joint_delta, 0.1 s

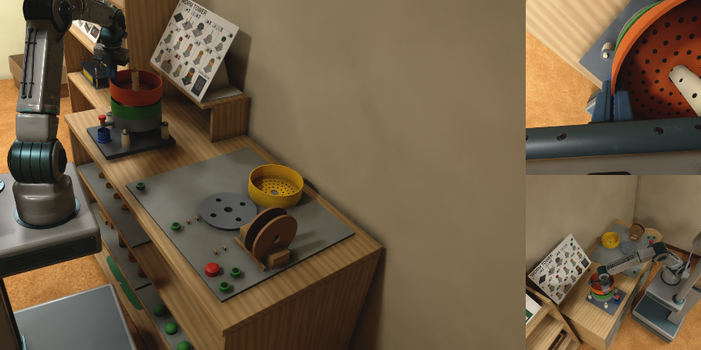R joints -68 33 -17 82 14 67 -7, 364 483 222, -5 4 -100, 81 -58 -6, 2. Torso joints 448. Camera 21 -1099 942, 45 69 -57, 87 -48 11

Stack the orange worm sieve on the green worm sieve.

R499503501504498494499499
